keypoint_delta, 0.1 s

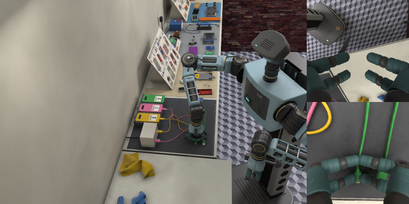R 108 1329 1128, -1 100 -6, 99 1 -16, 0, tips 19 -4 107, 19 7 107, -19 10 106, -19 -10 106. L 316 1120 734, -1 100 0, -44 0 -90, 26, tips 19 21 109, 19 -21 109, -19 -21 109, -19 21 109. Base. Camera 1321, -7 66 75, 99 11 0

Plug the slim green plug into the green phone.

R497476510497500503506500501t500514486i500479478m500480481r500521481 L499500500502500504498500496t500500500i500501500m500500500r500500500 B500500500
